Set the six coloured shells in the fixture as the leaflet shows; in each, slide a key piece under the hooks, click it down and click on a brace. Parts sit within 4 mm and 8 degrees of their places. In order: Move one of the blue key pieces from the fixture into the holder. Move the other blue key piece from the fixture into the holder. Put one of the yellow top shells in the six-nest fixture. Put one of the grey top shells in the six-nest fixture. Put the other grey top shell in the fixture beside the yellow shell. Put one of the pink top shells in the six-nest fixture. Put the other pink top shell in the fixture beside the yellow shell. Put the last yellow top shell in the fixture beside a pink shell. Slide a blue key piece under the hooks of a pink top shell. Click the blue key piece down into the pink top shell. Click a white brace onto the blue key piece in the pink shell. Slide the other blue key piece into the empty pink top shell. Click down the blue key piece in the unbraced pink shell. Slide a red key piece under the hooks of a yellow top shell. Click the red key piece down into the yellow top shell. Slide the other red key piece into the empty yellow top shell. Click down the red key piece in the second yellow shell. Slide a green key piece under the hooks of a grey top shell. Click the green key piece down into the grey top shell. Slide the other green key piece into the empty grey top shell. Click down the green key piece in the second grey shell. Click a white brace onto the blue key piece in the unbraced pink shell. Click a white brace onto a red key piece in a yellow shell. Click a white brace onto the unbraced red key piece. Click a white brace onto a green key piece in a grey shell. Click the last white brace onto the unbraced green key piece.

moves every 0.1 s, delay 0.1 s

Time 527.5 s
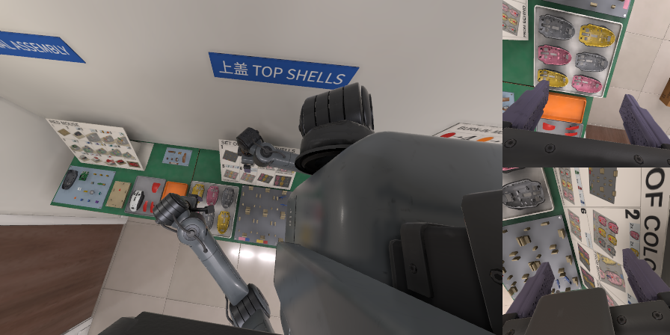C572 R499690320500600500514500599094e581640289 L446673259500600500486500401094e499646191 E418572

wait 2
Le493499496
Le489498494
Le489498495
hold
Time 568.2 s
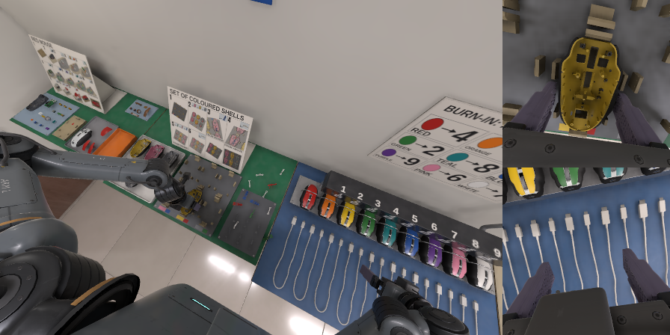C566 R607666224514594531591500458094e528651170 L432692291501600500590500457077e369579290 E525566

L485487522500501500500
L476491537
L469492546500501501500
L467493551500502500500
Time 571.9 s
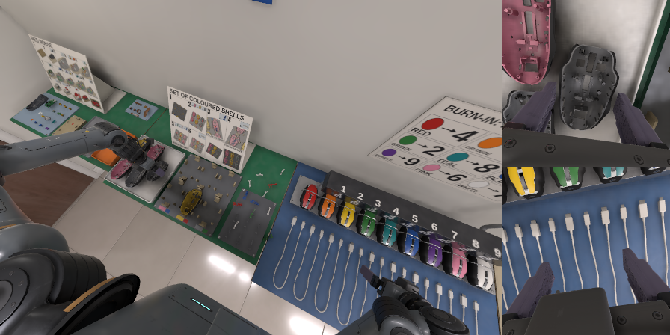C566 R607666224514594531591500458094e529651170 L384692332500600500587500450077e361574280 E525566

L503487505
L505492510
L504496507
hold
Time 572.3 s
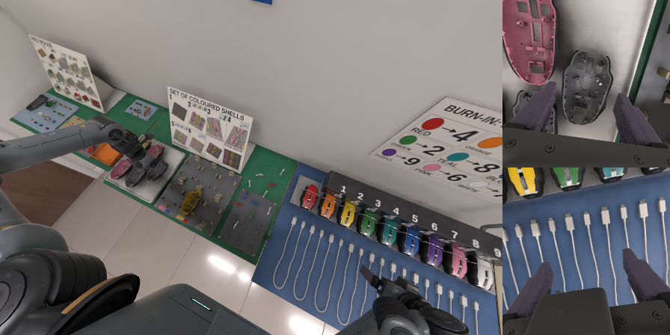C566 R607666224514594531591500458094e529651170 L385687334500600500587500450077e361573280 E525566

hold
hold
L500500501500501500495
hold
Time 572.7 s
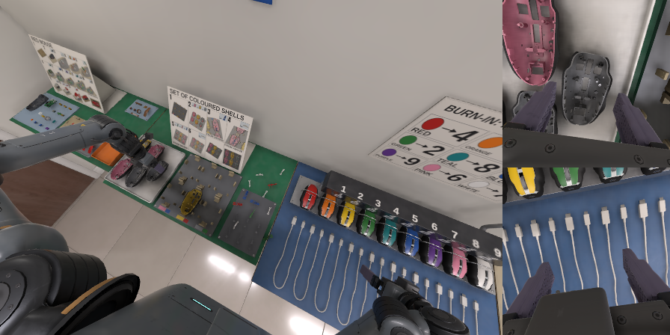C566 R607666224514594531591500458094e529651170 L385687334500600500587500450077e361573280 E525566

hold
hold
hold
hold
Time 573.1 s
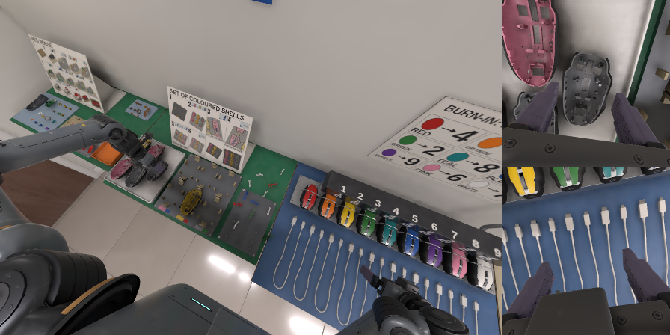C566 R607666224514594531591500458094e529651170 L385687335500600500586500450072e361573280 E525566

L499502498
L495509491
L491517485
L493518489
L497515496
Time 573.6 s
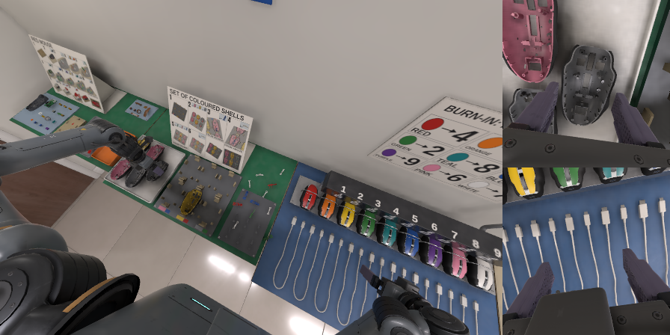C566 R607666224514594531591500458094e529651170 L383691331500600500586500450072e360573279 E525566

L500508501500501500500
hold
hold
hold
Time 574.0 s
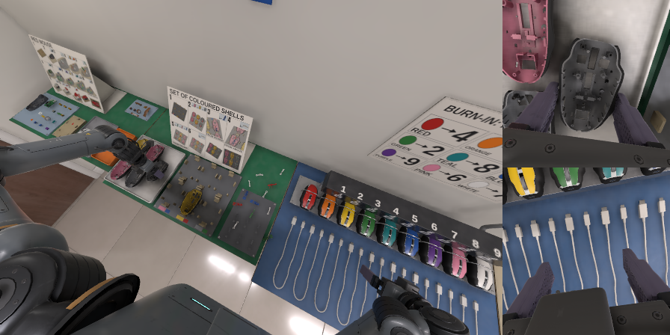C566 R607666224514594531591500458094e529651170 L382695330500600500586500449072e361574280 E525566

L500500500500500500491
hold
hold
hold
hold
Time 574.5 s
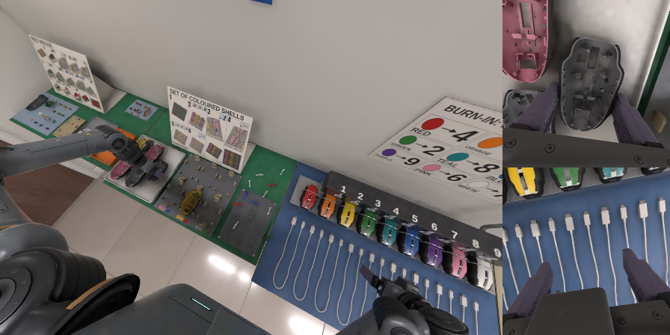C566 R607666224514594531591500458094e529651170 L382695330500600500586500449067e361574280 E525566

hold
L500499500
L500492500500500500496
L500485500
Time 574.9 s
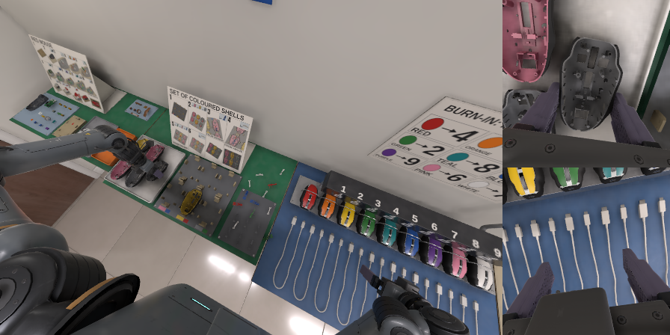C566 R607666224514594531591500458094e529651170 L382694330500600500586500449066e361574280 E525566

L500479500
L503477499
L516484497500499500500
L532492494
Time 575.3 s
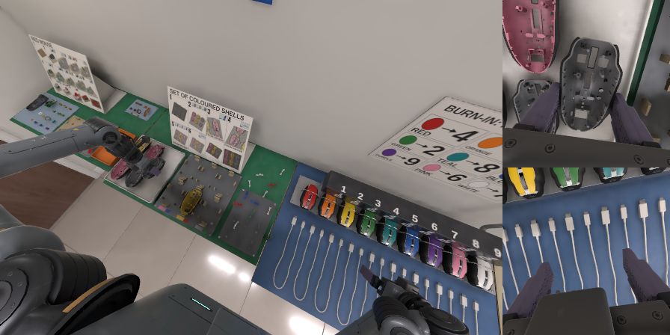C566 R607666224514594531591500458094e529651170 L384685330500600500586500449065e358572276 E525566

L547495491500499500500
L555495489500499500500
L557496489500498499500e513502522
L557497488e519501527
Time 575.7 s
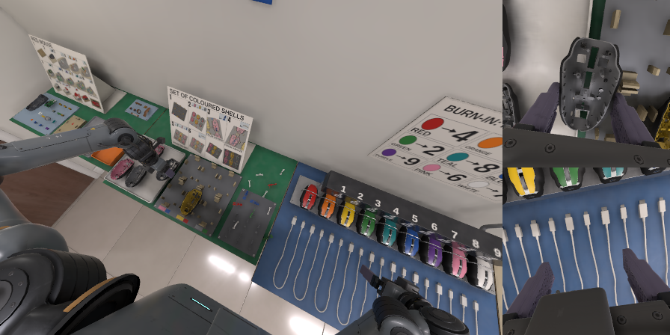C566 R607666224514594531591500458094e529651170 L408683325500600500587500451065e362573283 E525566

L558498489500498500500
L557500488
L558501488500499499500
L558502488500499499500
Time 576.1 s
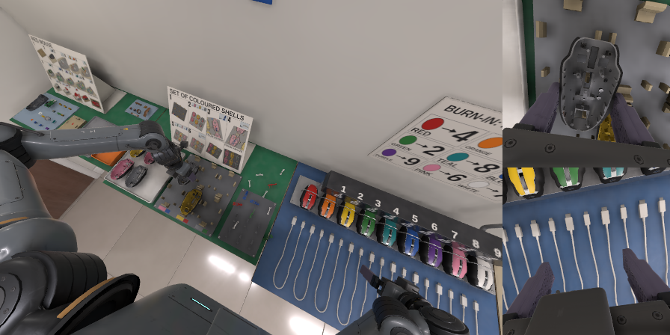C566 R607666224514594531591500458094e529651170 L430682320500600501588500453065e371574293 E525566

L557504488500498500500e544506534
L557505489
L553505490500499499500
L546506490500499499500
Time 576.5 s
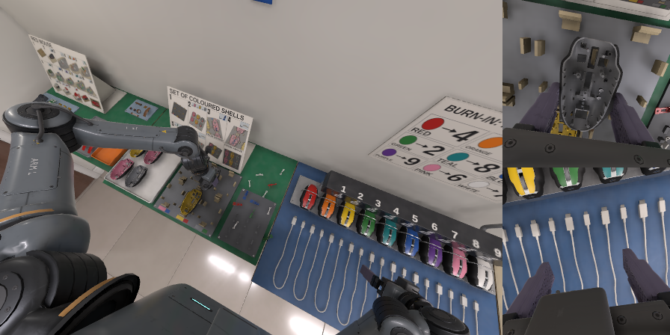C566 R607666224514594531591500458094e529651170 L456684315500600501589500455065e389577307 E525566

L534505493500499500500
L523503495
L511501498
hold
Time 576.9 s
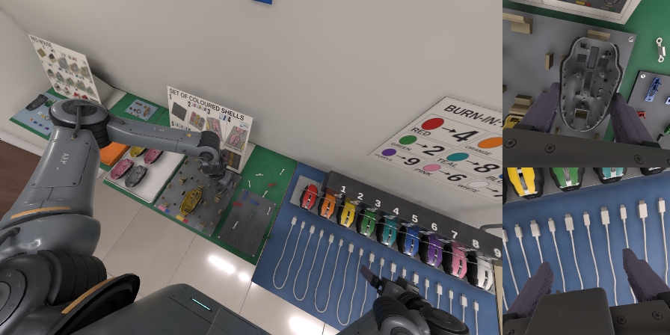C566 R607665224514594531591500458094e529651170 L469686312500600501590500456065e405581314 E525566

hold
hold
L500506500
L500511499501499500500
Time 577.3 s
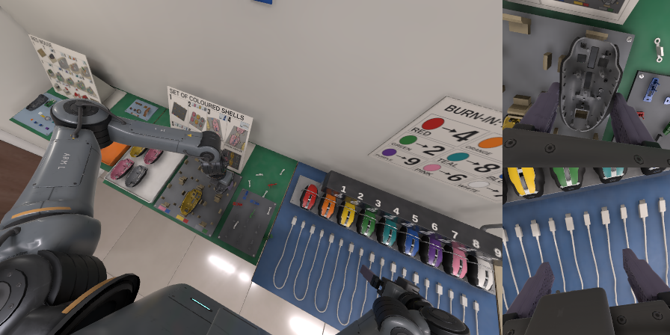C566 R607666224514594531591500458094e529651170 L469687312501600501590500456065e405581314 E525566

L500512499
L500512500
L500510500
L500507500
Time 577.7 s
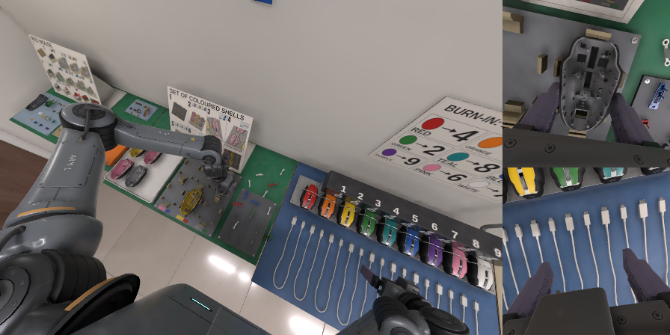C566 R607666224514594531591500458094e529651170 L469692312501600501590500457065e406584313 E525566

L500504500
hold
hold
L500500500500500500512
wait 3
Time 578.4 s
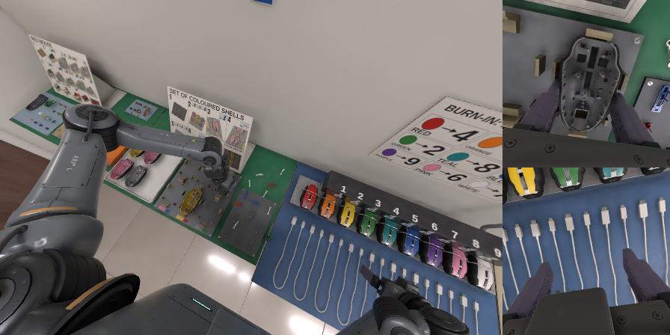C566 R607666224514594531591500458094e529651170 L469693312500600501590500457065e406585313 E525566

hold
hold
L500498500
L500491500e499493501
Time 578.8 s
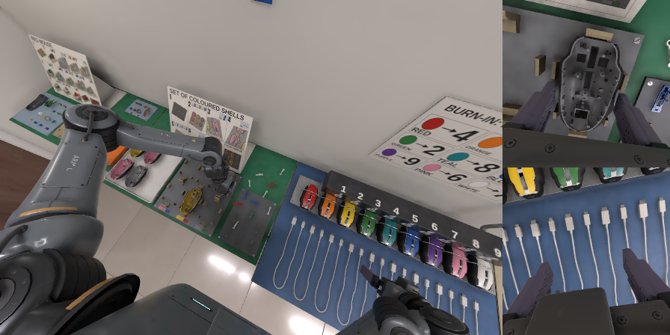C566 R607666224514594531591500458094e529651170 L469693312500600501590500457077e406585313 E525566

L497484501e496487501
L482486503e481489495
L464491504e465491487
L448494505499499500500e454490479
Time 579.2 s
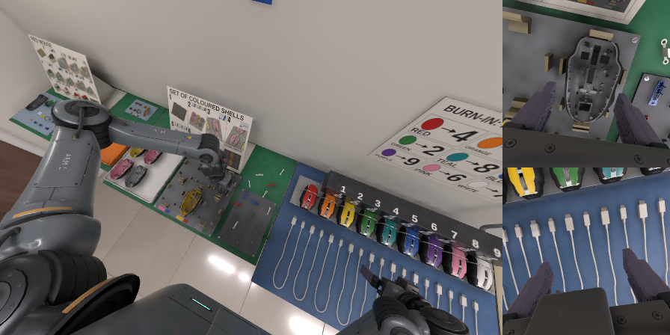C566 R607666224514594531591500458094e528651170 L464688313501600502590500457077e398580311 E525566

L440494507
L437495508
L437496508500499500500
L437497507
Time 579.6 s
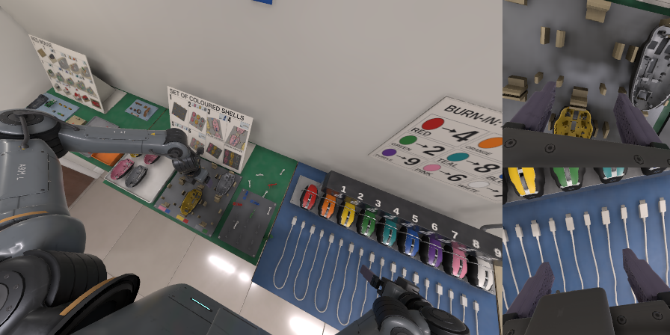C566 R607666224514594531591501458094e529651170 L441685315501600501591500458077e380576301 E525566

L437497508
L437498508500499501500
L437500508
L437501508500499500500
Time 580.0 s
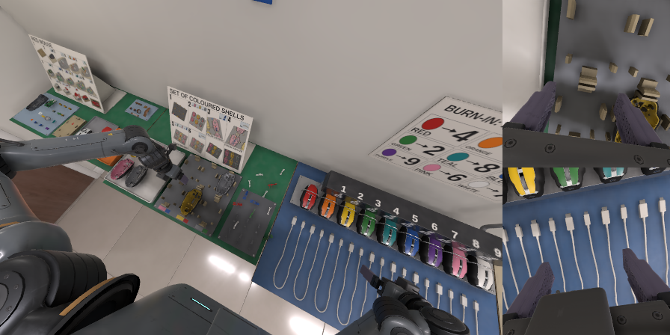C566 R607666224514594531591501458094e529651170 L413684319500600501591500459077e363573283 E525566

L437502508500499500500
L437503508
L438504508500499500500
L442504507e496500488
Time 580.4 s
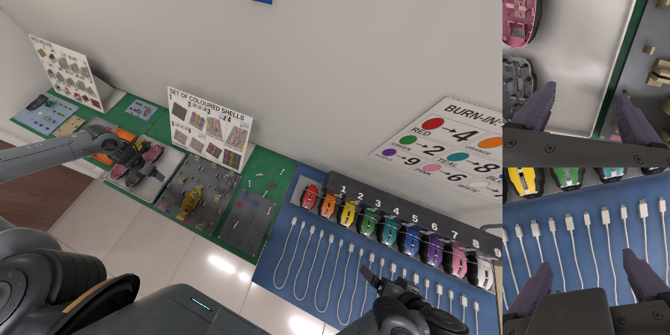C566 R607666224514594531591500458094e529651170 L385685323500600500592500460077e356571271 E525566

L449504506500499501500e498503493
L463503505
L476503503
L488502502
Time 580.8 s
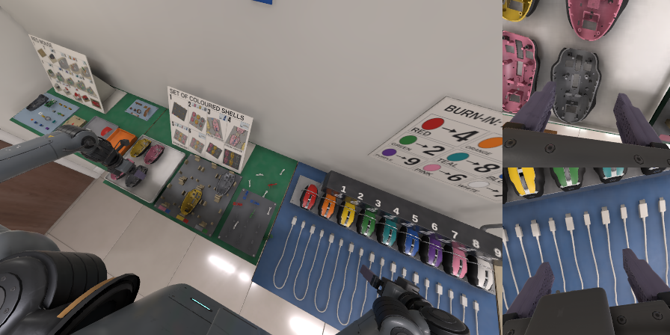C566 R607666224514594531591500458094e529651170 L362687326500600500592500461077e354572268 E525566

hold
L500500500
hold
L500501499
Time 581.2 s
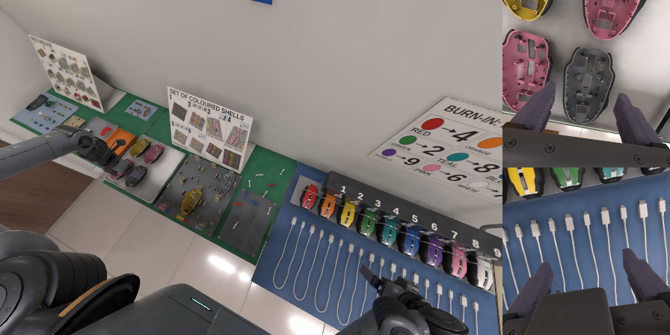C566 R607666224514594531591500458094e529651170 L360687326500600500592500461077e354572268 E525566

L498508494
L497516490
L498517492
L500514497
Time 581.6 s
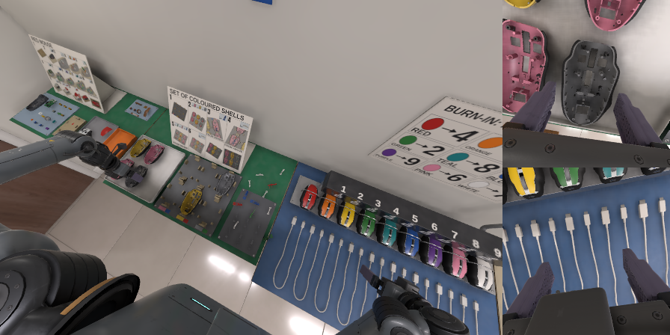C566 R607666224514594531591500458094e529651170 L359692323500600500592500461077e354572268 E525566

L500508500
hold
hold
hold
L500500500500500500485
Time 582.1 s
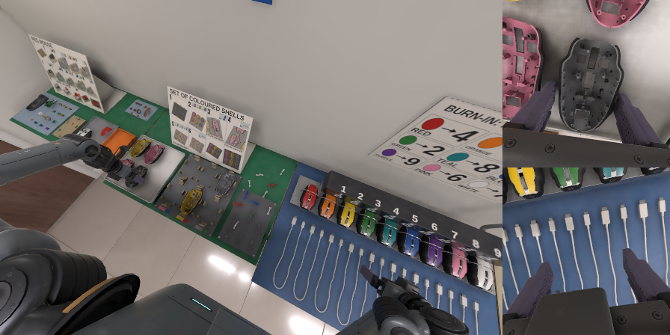C566 R607666224514594531591500458094e529651170 L359695323500600500592500461077e355572270 E525566

hold
L500500500
hold
hold
hold
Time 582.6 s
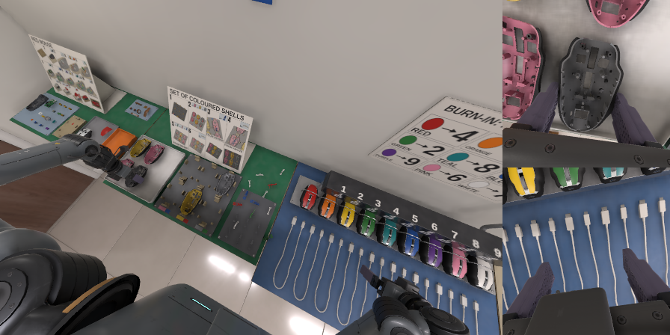C566 R607666224514594531591500458094e529651170 L359695323500600500592500461067e355572270 E525566

L500499500
L500493500
L500485500500500500496
L500479500
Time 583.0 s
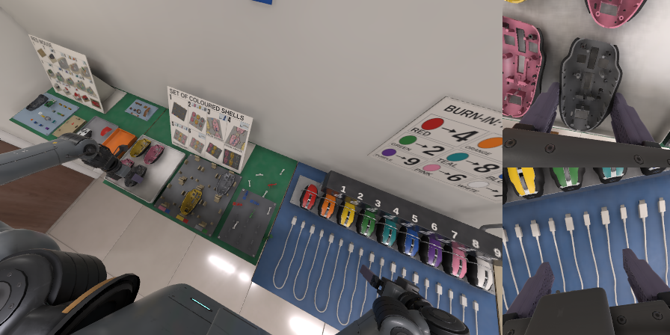C566 R607666224514594531591500458094e529651170 L359691323500600500592500461066e354572268 E525566

L502477499
L515484493
L531492487
L544496481500501499500e497501490
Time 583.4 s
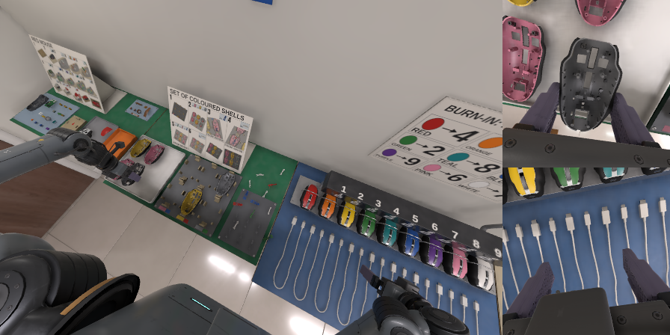C566 R607666224514594531591500458094e529651170 L366684320499600500592501461066e352570262 E525566

L552496477e497501491
L555496475500501500500e500502499
L555497475
L555498476500501499500
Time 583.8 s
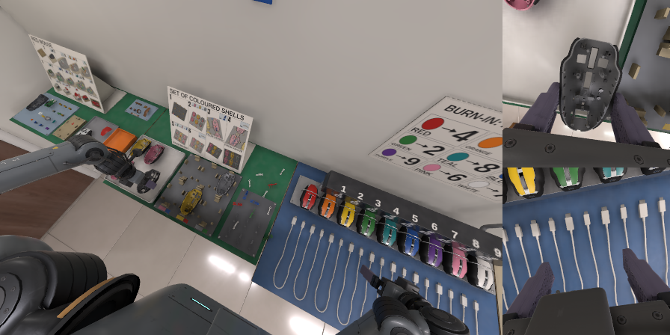C566 R607666224514594531591500458094e529651170 L389682309500600501592501460066e352571261 E525566

L555498476
L555500476
L555501476500501500500
L555502476
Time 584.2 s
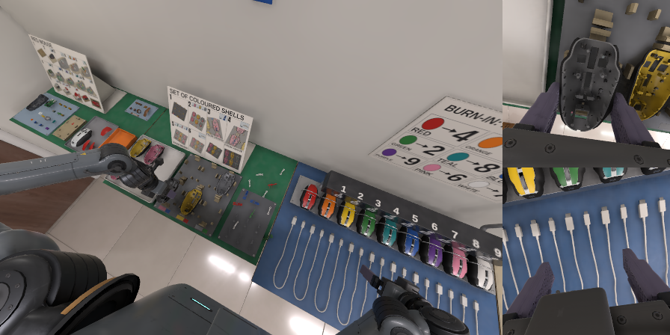C566 R607666224514594531591500458094e529651170 L411682300500600501591500459066e355571269 E525566

L555503475500501500500
L555504475e539511553
L554504476500501499500e548512552
L550504479e551513547
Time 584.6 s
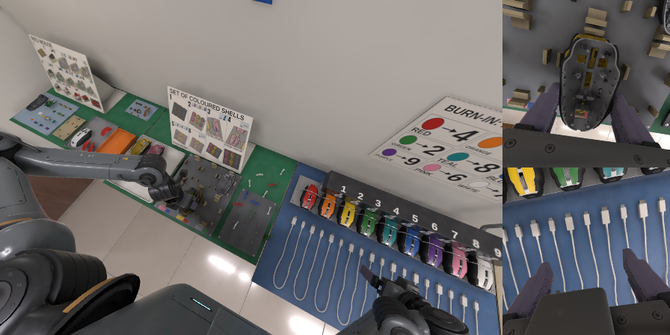C566 R607666224514594531591500458094e529651170 L435684289500600502591501458066e368576289 E525566

L544505480499501500500
L533505485
L522503491
L509501496
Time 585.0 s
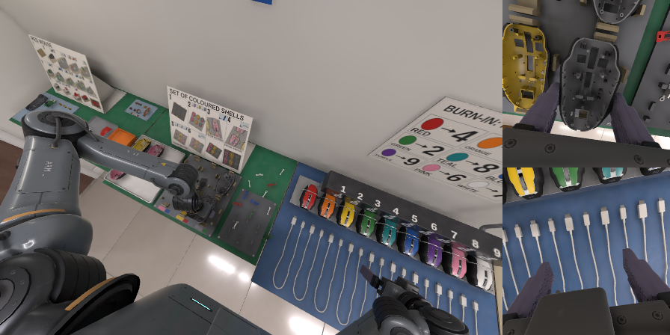C566 R607666224514594531591500458094e529651170 L453686280500600501590500457066e393583308 E525566

L502500499
L500500500
hold
L500501500
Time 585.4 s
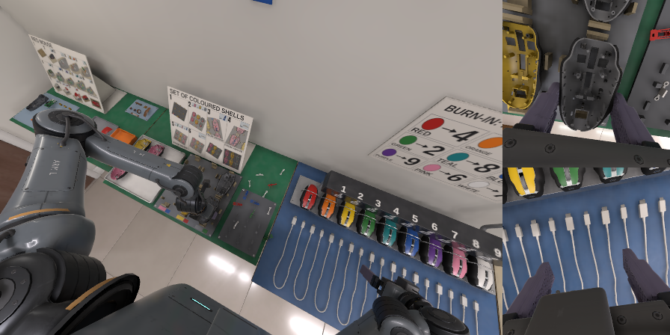C566 R607666224514594531591500458094e529651170 L454686280500600501590500457066e393583308 E525566

L500506500
L500511499
L500512499
L500511500
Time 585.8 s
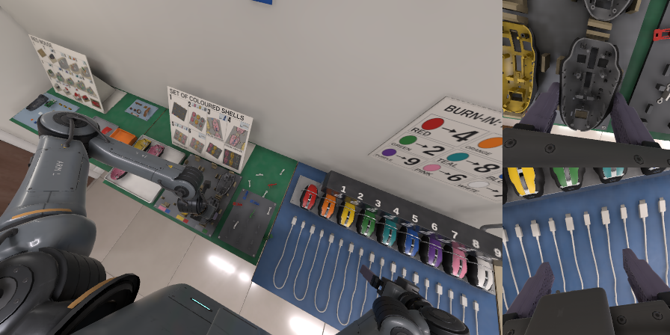C566 R607666224514594531591500458094e529651170 L454689280500600501590500457066e394585308 E525566

L500509500
L499508500
hold
L500501500
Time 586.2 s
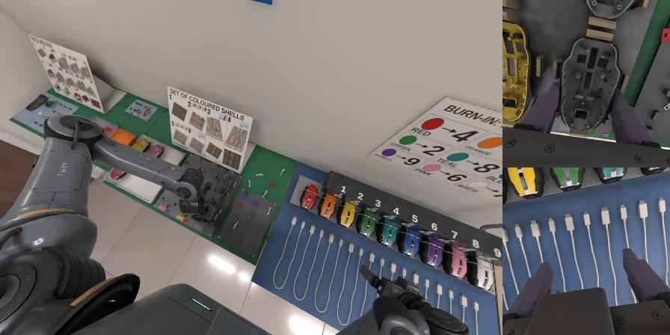C566 R607666224514594531591500458094e529651170 L454693280500600501590500457066e394587308 E525566

hold
hold
L500500500500500500511
hold
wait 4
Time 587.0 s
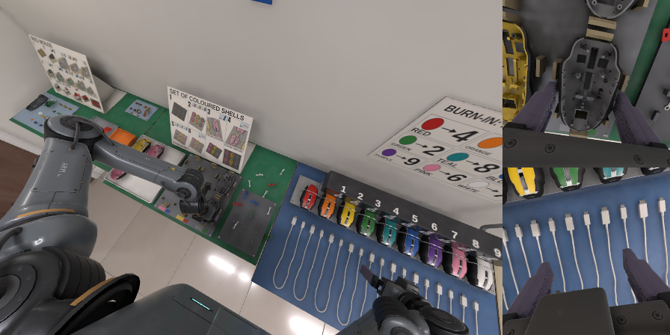C566 R607666224514594531591500458094e529651170 L454693280500600501590500457077e394587308 E525566

L500495500
L500486500
L493484507
L481489519
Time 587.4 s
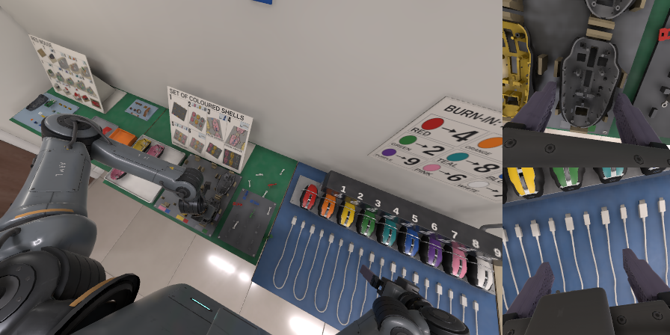C566 R607666224514594531591500458094e529651170 L453689280500600501590500456077e392585307 E525566

L469493530500499500500
L460494539e455478471
L455494543
L455495544500499500500
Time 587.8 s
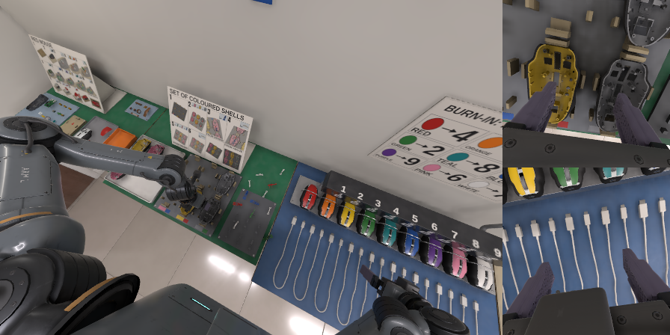C566 R607666224514594531591501458094e529651170 L439686295500600501590500457077e373576295 E525566

L454496544
L454497544500499500500
L455498544
L455499545
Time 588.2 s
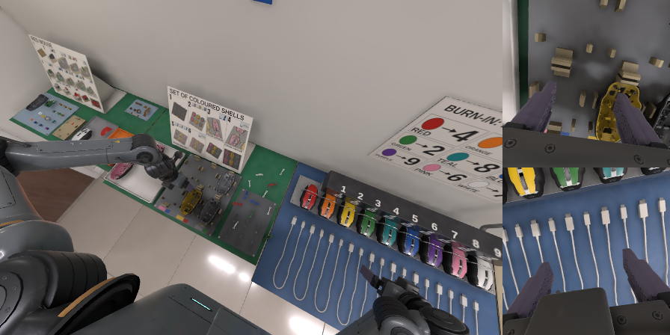C566 R607666224514594531591500458094e529651170 L418684314501600500591499459077e364573284 E525566

L455500545500499501500
L454501544
L455502544500499500500
L455504544
